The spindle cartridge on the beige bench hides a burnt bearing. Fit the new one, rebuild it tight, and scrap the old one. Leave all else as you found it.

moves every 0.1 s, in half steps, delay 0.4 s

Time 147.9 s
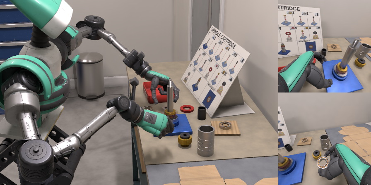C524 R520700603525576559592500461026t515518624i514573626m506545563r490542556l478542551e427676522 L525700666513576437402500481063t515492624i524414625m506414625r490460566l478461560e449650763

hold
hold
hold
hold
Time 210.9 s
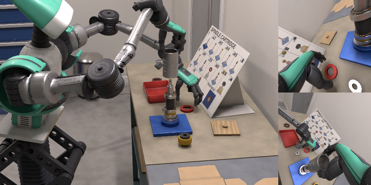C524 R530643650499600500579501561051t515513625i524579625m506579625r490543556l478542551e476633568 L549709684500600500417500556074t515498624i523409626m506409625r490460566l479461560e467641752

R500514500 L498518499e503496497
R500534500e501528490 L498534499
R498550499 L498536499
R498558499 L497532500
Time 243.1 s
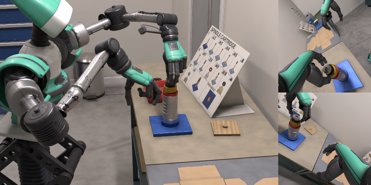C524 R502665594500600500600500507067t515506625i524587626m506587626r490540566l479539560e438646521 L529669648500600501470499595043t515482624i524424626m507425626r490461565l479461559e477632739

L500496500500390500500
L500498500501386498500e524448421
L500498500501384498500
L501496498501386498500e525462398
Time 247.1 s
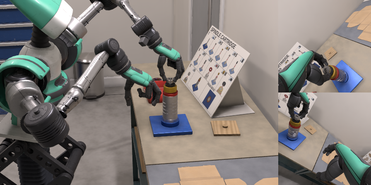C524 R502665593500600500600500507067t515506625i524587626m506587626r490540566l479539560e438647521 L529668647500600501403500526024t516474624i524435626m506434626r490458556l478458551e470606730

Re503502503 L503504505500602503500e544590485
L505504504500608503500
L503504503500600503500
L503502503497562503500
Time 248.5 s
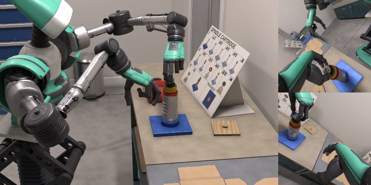C524 R502665594500600500600500507067t515506625i524587626m506587626r490540566l479539560e439647521 L529668648501600499522500598025t516474624i525434626m506434626r490457556l478458551e482636732

Lt499506500i499491499m500493499r500502504l501502503
Li500493499r500503505l501502506
Li500498500r500501506l500500504
L498500499502490501500l500501502
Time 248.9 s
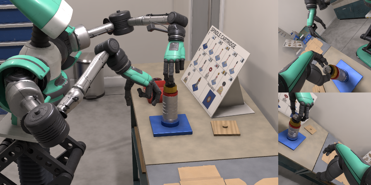C524 R502665593500600500600500507067t515506625i524587626m506587626r490540566l479539560e439647521 L529669648501600499521500598030t516476624i524432626m506431626r490457556l478458551e482636732

L500500500502448501500m501500500r500500504l500500502e477486533
L500500503500408500500r500500502
L497498503498396499500r500500502e457466548
L497498500498398499500r500500502l500500502
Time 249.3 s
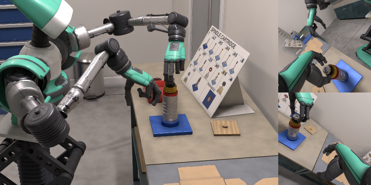C524 R502665594500600500600500507067t515506625i524587626m506587626r490540566l479539560e439647521 L529669648500600499521500598043t516482624i524423625m506425625r490460561l478460556e482636732

L498498499498400499500
L500500497498400499500e491460492
L500498497498398499500l501501501
L500498500500392500500e514450449
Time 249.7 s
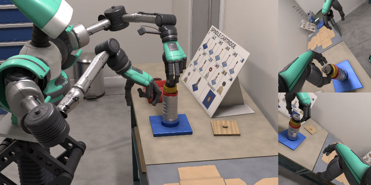C524 R502665594500600500600500507067t515506625i524587626m506587626r490540566l479539560e438647521 L529669648499600501466499594043t515482624i524424626m507424625r490459565l478460558e476632740

L500496500501386498500
L500498500501384498500e527450408
L501498498501384498500
L501496498503386500500e526472391
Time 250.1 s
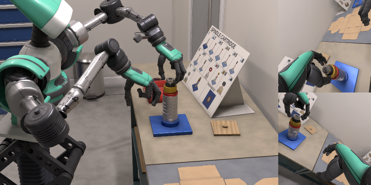C524 R502666593500600500600500507067t515506625i524587626m506587626r490540566l479539560e439647521 L529669648499600500411499546043t515482624i524424626m507424625r490459566l478461559e474623739

L500498500502386501500e516474391
L498498499502386501500e498462387
L498496499502384501500e490466387
L498494499500384500500e499494405
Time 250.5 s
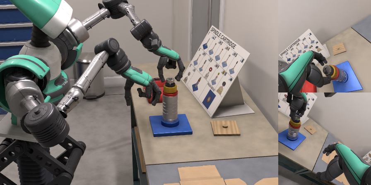C524 R502665594500600500600500507067t515506625i524587626m506587626r490540566l479539560e439647521 L529669648500600499407499463043t515482624i524424626m507424625r490460566l479461560e479614722

L498498499500386500500e510524425
L499500502502388501500e501518428
L502500501500414500500e490502440
L501494498498460499500
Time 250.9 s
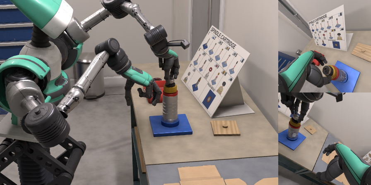C524 R502665594500600500600500507067t515506625i524587626m506587626r490540566l479539560e439647521 L529669648500600499468499405043t515482624i524424626m507424625r490460566l479461560e481607698

hold
hold
L500500503500500500500
hold
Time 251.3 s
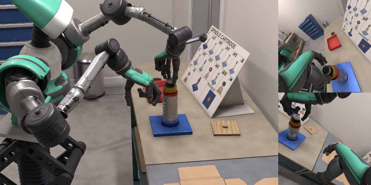C524 R502665594500600500600500507067t515506625i524587626m506587626r490540566l479539560e439647521 L529669648500600500544500410043t515482624i524424626m507424625r490460566l479461560e481610683

L500500500
Lt500495500i500506500m500505500
Lt500489500i500512500m500511500
Lt499489500i500513500m500512500
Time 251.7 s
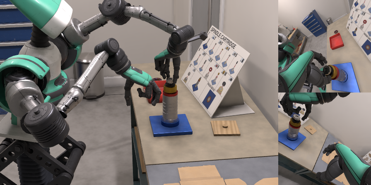C524 R502665594500600500600500507067t515506625i524587626m506587626r490540566l479539560e439647521 L529669648500600500548500412043t515482624i524424626m507424625r490460566l479461560e481610683

Lt499489500i500506500m500510500
Lt500500499m500501500
Lt501492498i499504498m499503498r500500498l500500499
Lt501485495i499508497m499507496r500500497l500500497
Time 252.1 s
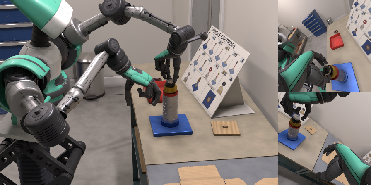C524 R502665593500600500600500507067t515506625i524587626m506587626r490540566l479539560e439647521 L529669648500600500548500412033t516478624i524430626m507429625r490460566l479461560e481610683

Lt502480494i498510497m499509496l501500497
L500500500500526500500r500500497
L500500500500570500500t501481495i498511497m500510497r500500497l501499497e481466520
L499500502500602500500
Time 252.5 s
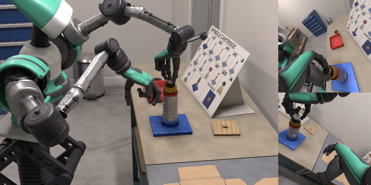C524 R502665594500600500600500507067t515506625i524587626m506587626r490540566l479539560e439647521 L529669648500600500548500412026t515475624i524435626m507433626r490460566l479461560e481610683

L499500502503612500500r500500497l500500498
L499500502503614500500i499510497m500509497r500500497l500500498e486472579
L499500502501614498500
L499502502500612500500t500480494r500499497l500499498
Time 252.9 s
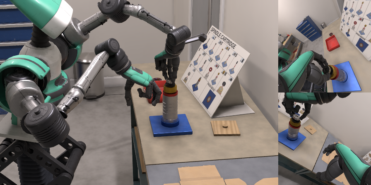C524 R502665593500600500600500507067t515506625i524587626m506587626r490540566l479539560e439647521 L529669648500600500525500403024t516473624i523435625m506434625r490460562l479461556e479606685

L499502502500612500500e481500601
L500502503500614500500
L500502503500614500500r499499499l500499499e483532611
L500502503500612500500
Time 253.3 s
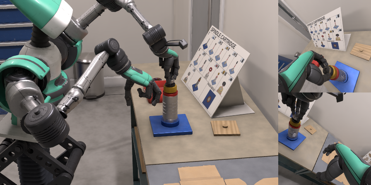C524 R502665593500600500600500507067t515506625i524587626m506587626r490540566l479539560e438647521 L529669648500600500443500418024t516474624i524436625m506434625r490460559l479460553e475599701

L500504503500608500500e490556590
L500504503500604500500r500499499l500499499
L500504503500600500500
L500504503499596502500e518580538
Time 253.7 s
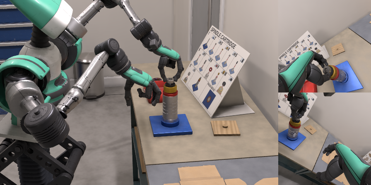C524 R502665593500600500600500507067t515506625i524587626m506587626r490540566l479539560e439647521 L529669648499600500401500489024t516474624i524436625m506434625r490459557l479459552e471602723

L502504504499596502500e533598520
Re500500500 L502504504499598502500e542600496
L503504505500602503500
L503504503500608503500
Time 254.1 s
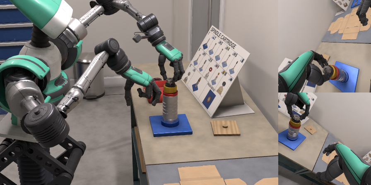C524 R502665593500600500600500507067t515506625i524587626m506587626r490540566l479539560e439647521 L529669648501600501423500563024t516474624i524436625m506434625r490458556l478458551e470615738

L502504501499580504500
L503504503499534504500
hold
hold
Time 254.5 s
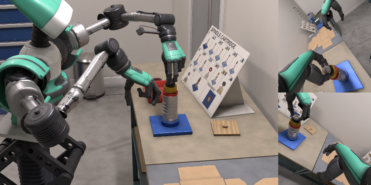C524 R502665594500600500600500507067t515506625i524587626m506587626r490540566l479539560e439647521 L529668648502600501486499599024t516473624i524435625m506434625r490458556l478458551e478633738

Lt499488497i499507498m500507497
Lt500497500i500502500m500502500
Lt500501500i500499500m500499500
Lt500501500i500498500m500499500
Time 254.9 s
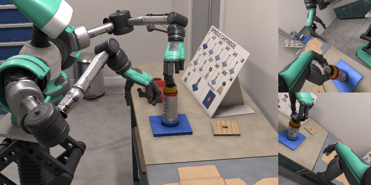C524 R502665594500600500600500507067t515506625i524587626m506587626r490540566l479539560e439647521 L529669648501600500522500598024t516473624i524435625m506434625r490458556l478458551e482636732

Lt500502500i500498500m500498500
Lt500502500i500498500m500498500
Lt499507500i499492500m500493500r500501502l500501501
Lt499506500i499491499r500503503l501503503
Li499494499r500502506l500501504
Lr500501504l500501503
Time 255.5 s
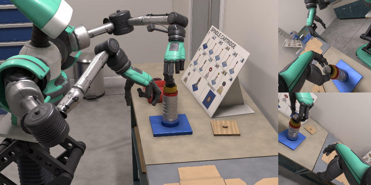C524 R502665593500600500600500507067t515506625i524587626m506587626r490540566l479539560e439647521 L529669648501600500521500598028t517475624i525432626m507432626r490458556l478458551e482636732

L498500499500486500500i500501500r500500503l501501506
L500500500500444500500r500500502
L499498502500406500500r500500502e461474553
L497496503498396499500r500500502
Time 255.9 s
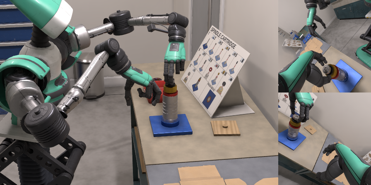C524 R502665594500600500600500507067t515506625i524587626m506587626r490540566l479539560e439647521 L529669648500600500521500598042t516481624i524424625m507425626r490460559l478460553e482636732

L497496500498398499500r500500502
L498500499498400499500r500500502e480460509
L501500498498400499500
L501500498498398499500
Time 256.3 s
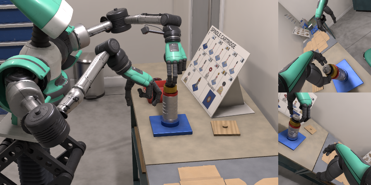C524 R502665593500600500600500507067t515506625i524587626m506587626r490540566l479539560e438647521 L529670648499600501483499599042t516482624i524425625m507425626r490460563l479461559e478634738

L501496498500390500500e516448446
L498496499501386498500r500500501
L498496499501386498500e527452408
L500498500501386498500
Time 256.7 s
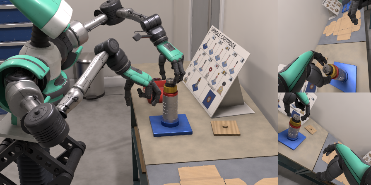C524 R502666594500600500600500507067t515506625i524587626m506587626r490540566l479539560e439647521 L529670648499600500420499560042t516482624i524425625m507425626r490460565l479461559e473626741

L503496500503384500500e525474396
L500500500502384501500e510464388
L498498499502386501500e492454384
L498494499502386501500e490470393
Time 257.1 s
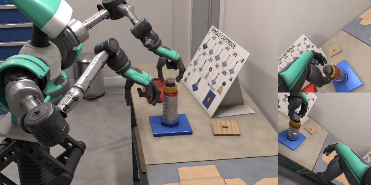C524 R502665594500600500600500507067t515506625i524587626m506587626r490540566l479539560e439647521 L529669648499600499402499482042t516482624i524425625m507425626r490460566l479461559e478616727

L498494499500386500500
L498498499500386500500e512526427
L499502502500388503500e499514423
L500498500499418502500e489498439
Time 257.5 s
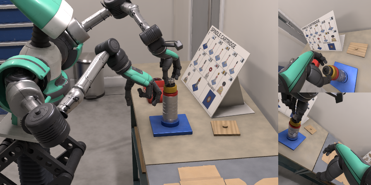C524 R502665594500600500600500507067t515506625i524587626m506587626r490540566l479539560e439647521 L529670648500600499450499414042t516482624i524425625m507425626r490460566l479461559e481608704

L501494498498464499500
hold
L499500502500500500500
hold
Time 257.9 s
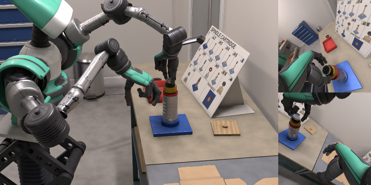C524 R502665593500600500600500507067t515506625i524587626m506587626r490540566l479539560e439647521 L529669648500600500523500403042t516482624i524425625m507425626r490460566l479461559e482610686

L500500500
hold
Lt499497500i500502500m500504499
Lt499491500i500508500m500510499
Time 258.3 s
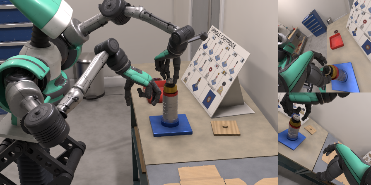C524 R502665594500600500600500507067t515506625i524587626m506587626r490540566l479539560e439647521 L529669648500600500548500412042t516482624i524425625m507425626r490460566l479461559e481610682

Lt500488500i500511500m500513500
Lt500489500i500511500m500511500
Lt500499500i500499500m499500500
Lt501492497i499500499m499502497r500499498l500499499
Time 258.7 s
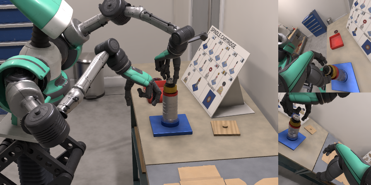C524 R502665593500600500600500507067t515506625i524587626m506587626r490540566l479539560e439647521 L529669648500600500548500412039t515481624i524426625m507427625r490460566l479461559e481610682

Lt502484495i499503498m499506496r500500497l500500497
Lt501488497i499504499m500505498l501500497
L499498502500510500500t501488497i499506499m500507498r500500497l501500497
L499500502500552500500r500500497l501499497
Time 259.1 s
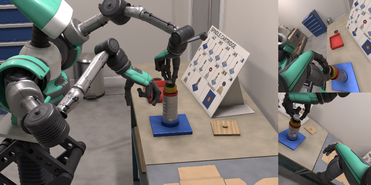C524 R502665594500600500600500507067t515506625i524587626m506587626r490540566l479539560e439647521 L529669648500600500548500412027t515475625i524433625m506433626r490460566l479461559e481610682

L499500502501592498500m500508498r500500497e477456533
L499500502501610498500t500486497r500500497l500500498
L500500503503612500500t500484496i500506499r500500497l500500498e485470574
L500500503503612500500t500482495i500507498m500508497l500500498
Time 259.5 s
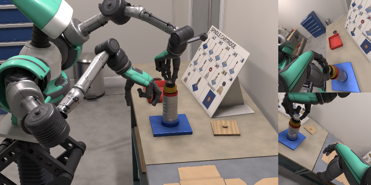C524 R502665593500600500600500507067t515506625i524587626m506587626r490540566l479539560e439647521 L529669648500600500541500409025t515473624i523433625m506433625r490460562l479461556e480609683

L500502503500614500500t500481494m500509497r500499498l500499498
L500502503500614500500i499507498e481494601
L500502503500612500500
L502502501500612500500r499499499l500499499e483524608
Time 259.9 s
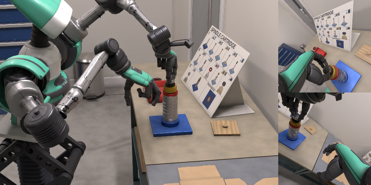C524 R502665593500600500600500507067t515506625i524587626m506587626r490540566l479539560e439647521 L529669648500600500461500408024t516473624i523434625m506434625r490460559l479460553e476601694

L503502503500612500500
L500502503500610500500e487554596
L502504501500608500500t499481494r500498499
L502504501500602500500e498562561
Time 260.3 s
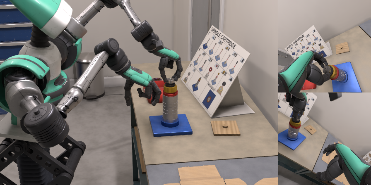C524 R502665593500600500600500507067t515506625i524587626m506587626r490540566l479539560e438647521 L529669648500600500405500470024t516473624i524434625m506434625r491459557l479459552e472600715

L503502503499596502500
L502504501499596502500e527590527
L502504501499598502500e545610506
L503504503500600503500
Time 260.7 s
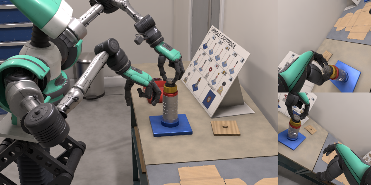C524 R502665594500600500600500507067t515506625i524587626m506587626r490540566l479539560e439647521 L529669648500600501413500550024t515473624i524434625m506434625r490458556l478458551e469611735

L503504503500606503500
L503504500499594504500t499482495m500510496
L503504500499552504500
hold
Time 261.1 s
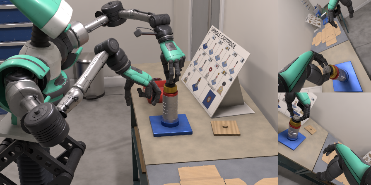C524 R502665594500600500600500507067t515506625i524587626m506587626r490540566l479539560e439647521 L529669648502600501469500595024t515473624i524434625m506434625r490457556l478459551e474628741

L502502501500502503500
hold
hold
Lt499489497i499505499m500506498
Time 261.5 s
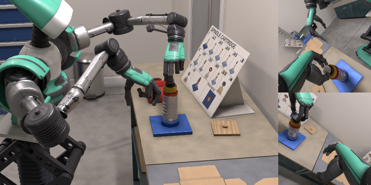C524 R502665593500600500600500507067t515506625i524587626m506587626r490540566l479539560e439647521 L529669648501600500521500598024t515473624i524434625m506434625r490457556l478459551e482636732

Lt500498500i500501500m500501500
Lt500501500i500499500m500499500
Lt500501500i500498500m500499500
Lt500502500i500498500m500498500
L500502500t500502500i500498500m500497500
Lt500507500i500493500m500493500r500501502l500501501
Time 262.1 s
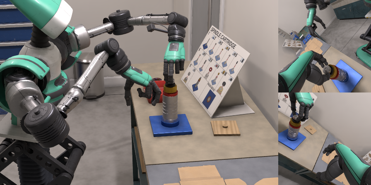C524 R502665594500600500600500507067t515506625i524587626m506587626r490540566l479539560e439647521 L529669648500600500522500598026t515474624i524433625m506433625r490457556l478459551e482636732

Lr500503504l500501503
Li500496500r500502506l501502506
Lr500501504l500500504
L500500500500482500500l500501502
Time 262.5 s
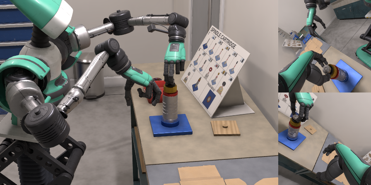C524 R502665594500600500600500507067t515506625i524587626m506587626r490540566l479539560e439647521 L529669648500600500522500598031t515476624i524430625m506430625r490457556l478459551e482636732

L500500500500438500500r500500502l500500502
L499498502500404500500
L497498503498396499500r500500502e458464544
L497498500498398499500r500500502l500500502
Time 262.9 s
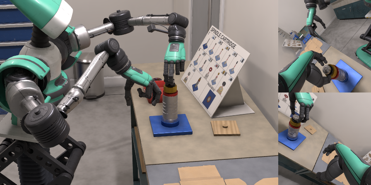C524 R502665593500600500600500507067t515506625i524587626m506587626r490540566l479539560e439647521 L529669648500600500520500598042t515481624i524425625m506425625r490459562l478460556e482636732

L498498499498400499500r500500502
L500498497498400499500r500500502
L501498498500396500500
L500498500500390500500e518450444
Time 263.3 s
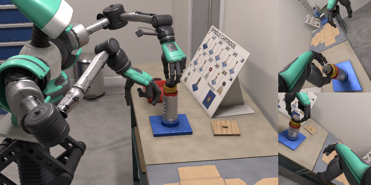C524 R502665594500600500600500507067t515506625i524587626m506587626r490540566l479539560e439647521 L529670648500600501454499589042t515482624i524425625m506425625r490459564l478460558e476632740

L500498500501386498500
L500498500501384498500e527454408
L501500498501384498500
L501498498503386500500e526476394
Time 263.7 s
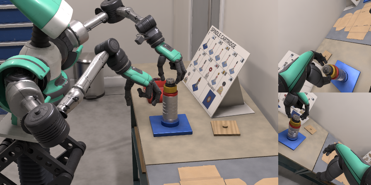C524 R502665594500600500600500507067t515506625i524587626m506587626r490540566l479539560e439647521 L529670648499600500405499532042t515482624i524425625m506425625r490460566l478460559e474623738

L498498499502386501500e508462387
L497498500502386501500e490450385
L499496502500386500500e494474391
L500494500500386500500
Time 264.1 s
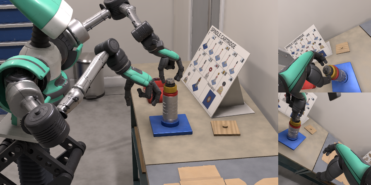C524 R502665593500600500600500507067t515506625i524587626m506587626r490540566l479539560e439647521 L529670648500600499414499449042t515482624i524425625m506425625r490460566l478460559e480614721

L500498500502386501500e510526425
L500500500500388503500e496510421
L500498497500422500500e486498444
L500494497498468499500
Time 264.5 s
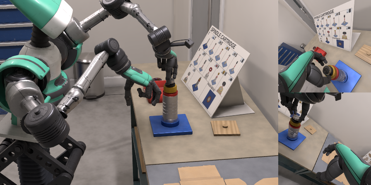C524 R502665593500600500600500507067t515506625i524587626m506587626r490540566l479539560e439647521 L529669648501600499482499402042t515482624i524425625m506425625r490460566l478460559e481607698

hold
hold
hold
hold
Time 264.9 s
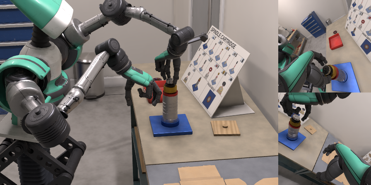C524 R502665593500600500600500507067t515506625i524587626m506587626r490540566l479539560e439647521 L529669648500600500548500412042t515482624i524425625m506425625r490460566l478460559e481610683

Lt500496500i499504500m500504500
Lt500491500i499509500m500510500
Lt500488500i500512500m500512500
Lt500489500i500511500m500511500
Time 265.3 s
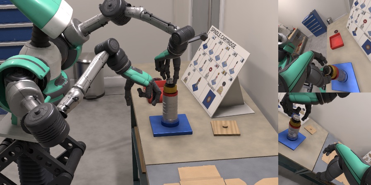C524 R502665594500600500600500507067t515506625i524587626m506587626r490540566l479539560e439647521 L529669648500600500548500412042t515482624i524425625m506425625r490460566l478460559e481610683

Lt500501500i500501500m500501499
Lt500492497i499502498m500504497r500500499
Lt501484495i499506497m500507496r500500497l501500498
Lt502480494i499509497m500510496
